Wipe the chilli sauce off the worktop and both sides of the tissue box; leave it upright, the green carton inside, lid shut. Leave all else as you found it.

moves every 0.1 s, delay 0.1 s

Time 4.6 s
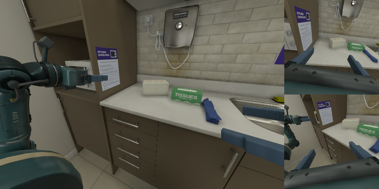C522 R547531289447526581583494556110e619577230 L452519350545517588588510453110e396578303 E530522

hold
E490505
E465516
E431532
E400545
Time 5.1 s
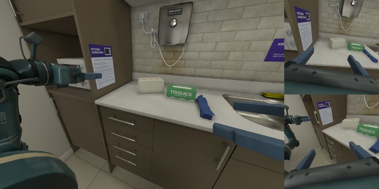C525 R539530294438526574576494565110e617576244 L438518343534517593593510464110e388577290 E524525

E384553
E388551
E410541
E445525
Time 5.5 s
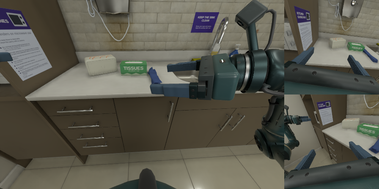C538 R505525306411526538538494592110e597571296 L392513304489517598599510510110e371572233 E497538

hold
hold
hold
hold
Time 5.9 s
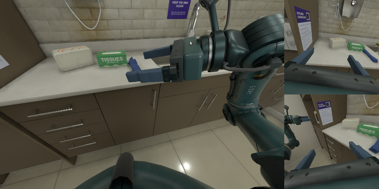C540 R497524306408526530529494595110e590570305 L385512294480517596598510519110e371571222 E491540

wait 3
R500497500e500497500 L500497500e500497500
R500492500e500492500 L500492500e500492500
R500486500e500486500 L500486500e500486500
R500481500e500481500 L500481500e500481500
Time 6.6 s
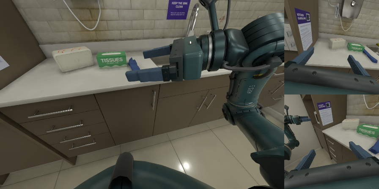C540 R497524306408526530529494595110e590570306 L385512294480517596598510519110e371571222 E491540

R500477500e499477501 L500477500e499477500
R500473500e498474503 L500473500e497472500
R500476500e499476502 L500476500e498475500
R500479500e500479500 L500479500e500479500
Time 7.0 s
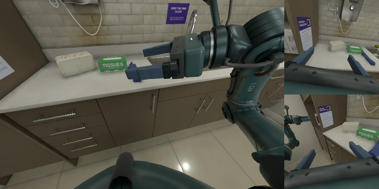C540 R497522306408526530529494595110e589568307 L385510294480517596598510519110e370569222 E491540

R500480500e500480499 L500480500e501480500
R500479500e500479499 L500479500e501479500
R500479500e501479499 L500479500e500479500
R500479500e500478500 L500478500e500479500
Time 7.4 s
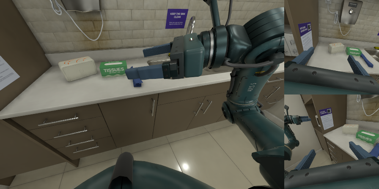C540 R497523306408526530529494595110e590569306 L385511294480517596598510519110e370569222 E491540

R500478500e500478500 L500478500e500478500
R500478500e500478500 L500478500e500478500
R500478500e500479500 L500479500e500479500
R500479500e500479500 L500479500e500479500
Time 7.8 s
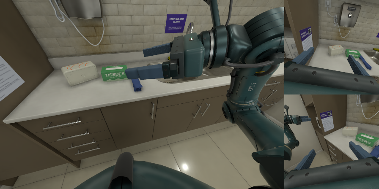C540 R497522306408526530529494595110e590568306 L385510294480517596598510519110e370569222 E491540

R500479500e500479500 L500480500e500480500
R500481500e500480500 L500480500e500481500
R500480500e500480500 L500480500e500480500
R500480500e500481499 L500480500e500480500
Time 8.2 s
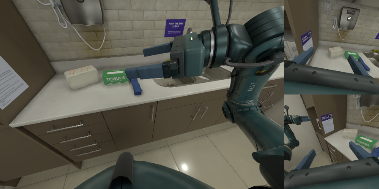C540 R497522306408526530529494595110e590569306 L385510294480517596598509519110e370570222 E491540

R500479500e500480499 L500480500e501480500
R500480500e501480499 L500480500e501481500
R500483500e502482498 L500482500e502483501
R500488500e502487497 L500487500e502489501
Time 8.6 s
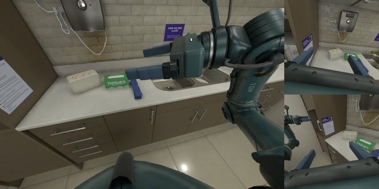C540 R497524306408526530530494595110e590570306 L385512294480517596598509519110e371571222 E491540

R500493500e501493498 L500493500e502494500
hold
hold
hold
hold
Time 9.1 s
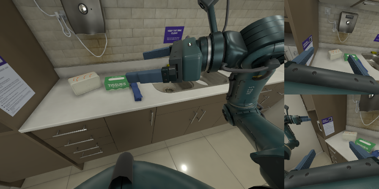C540 R497524306408526530529494595110e590570305 L385512294480517596598510519110e371572222 E491540

hold
B502500501
B510500507
B523499515
B535499522
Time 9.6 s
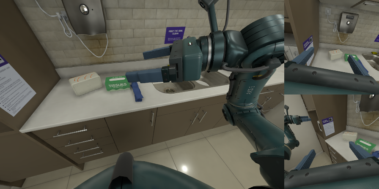C540 R497524306408526530529494595110e590570306 L385512294480517596598509519110e371572223 E491540

B546499529
B554500534
B560500538
B564500541
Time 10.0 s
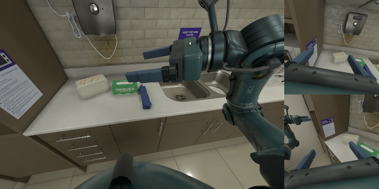C540 R497524306408526530530494595110e590570306 L385512294480517596598510519110e371572222 E491540

B565500542
B562500540
B558500537
B551499533
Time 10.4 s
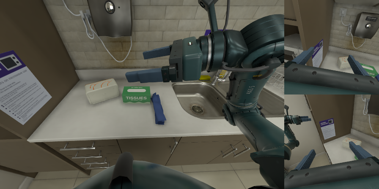C540 R497524306408526530529495595110e590570305 L385512294480517596598510519110e371571222 E491540

B542499527
B531500520
B519500512
hold
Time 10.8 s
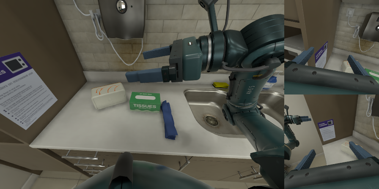C540 R497524306408526530529495595110e590570305 L385512294480517596598509519110e371571221 E491540

hold
hold
hold
hold
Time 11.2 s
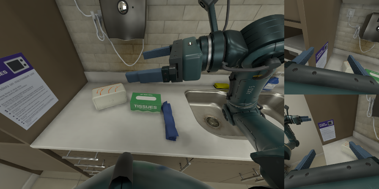C540 R497524306408526530529494595110e590570305 L385512294480517596598510519110e371571222 E491540

hold
hold
R503516513499499496500
R507532527498497493500
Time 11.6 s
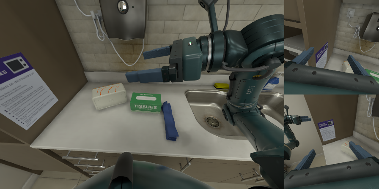C540 R498527308409528529529494596110e591572304 L385512294480517596598509519110e371571222 E491540

R509538533497497492500
R509538533497497492500
R508538532497497491500
R508538531497497491500
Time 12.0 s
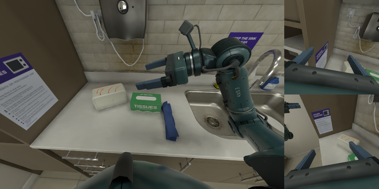C540 R501543322412540524524495597110e596579297 L385512294480517596598509519110e371571222 E491540

R508537531498497491500
R508537532498497492500
R508537532497497492500
R508537531497497491500
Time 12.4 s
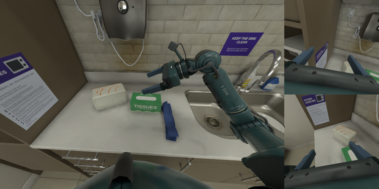C540 R505560338417553517518497598110e597581295 L385512294480517596598510519110e371571222 E491540

R508537531498497491500e492502504
R509536531498497491500e490502506
R509537531497497491500
R508536531497497492500
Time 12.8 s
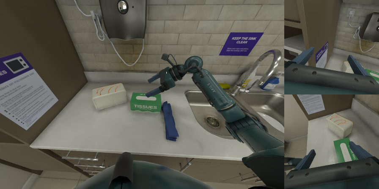C540 R509576352424564511513499599110e593581297 L385512294480517596598510519110e371571222 E491540

R508536531497497492500
R508533529498497492500
R505521518499498495500
R502507506500500498500
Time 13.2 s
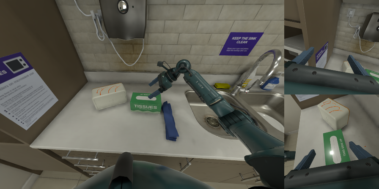C540 R512587362429570506509501600110e588580301 L385512294480517596598510519110e371571222 E491540

hold
hold
hold
hold
R492510501
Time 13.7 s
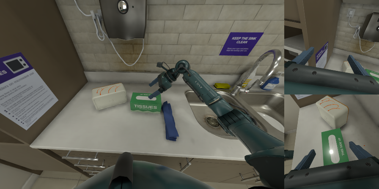C540 R512587362430571507510500599110e588580301 L385512294480517596598510519110e371571222 E491540

R485520501500501500500
R484524501
R487521500500501500500
R492519500
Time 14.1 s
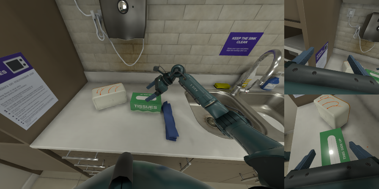C540 R507595363430571508511500599110e585583301 L385512294480517596598509519110e371571222 E491540

R496518500
R498515500
R499510500
R500507500
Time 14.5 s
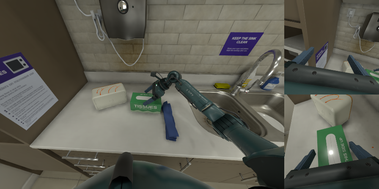C540 R505602363430571508511500599110e584585299 L385512294480517596598510519110e371571222 E491540

R500506500500500500497
R500505500
R500503500500500500497
hold
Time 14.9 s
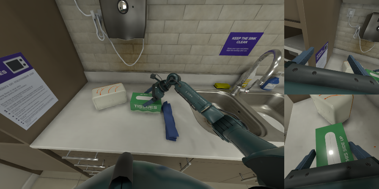C540 R505604363430571508511500599104e584586299 L385512294480517596598510519110e371571222 E491540

R500500500500500500497
hold
R500500500500500500497
hold
hold
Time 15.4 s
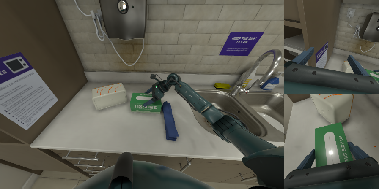C540 R505604363430571508511500599101e584586299 L385512294480517596598510519110e371571222 E491540

hold
R501482500
R501465501500501500500
R504462504500503500500e500488508
R509472507500506500500
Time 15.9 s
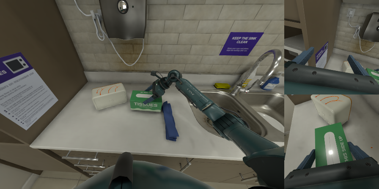C540 R506594363430571509513500599101e585582301 L385512294480517596598509519110e371571222 E491540

R516482512500511500500
R522489516500516500500
R526495518500518500500
R527498519501519500500
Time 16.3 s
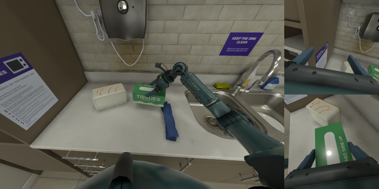C540 R513588368433571521531500595101e589581300 L385512294480517596598510519110e371571222 E491540

R527500520501519499500
R528501519500519499500
R528500518500518500500
R528500518500519500500
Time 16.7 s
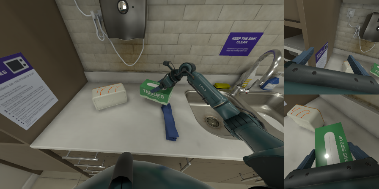C540 R525588377442571540556500583101e595580297 L385512294480517596598509519110e371571222 E491540

R528500519500519500500
R528500518500519500500
R528500518500518499500
R529500518500518499500e501501499
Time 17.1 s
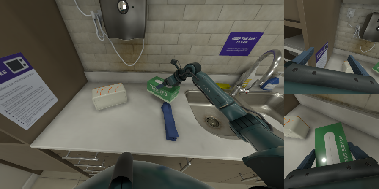C540 R537588384454571554577500564101e597579296 L385512294480517596598510519110e371571222 E491540

R529500517500519500500
R528500516500519500500
R529500517500519499500
R529500517500519499500
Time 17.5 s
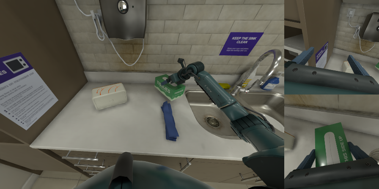C540 R549588392471571565591500541101e597579296 L385512294480517596598510519110e371571222 E491540

R528500516500518499500
R529500516500518499500
R528503515500519500500
R524507513501518500500
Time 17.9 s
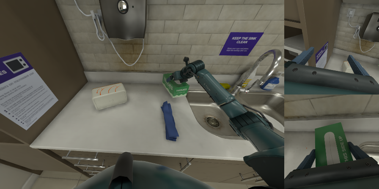C540 R562588399490571570599500514101e596578298 L385512294480517596598510519110e371571222 E491540

R517513509501512499500
R511519505500506499500
R506525502
R501528500
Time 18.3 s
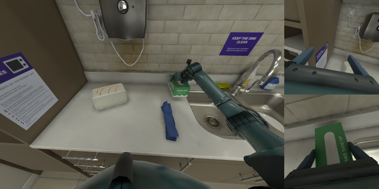C540 R569596403501571571600500498101e594580297 L385512294480517596598510519110e371571222 E491540

R500525499500500500500
R500517499
R500508500
R499505499
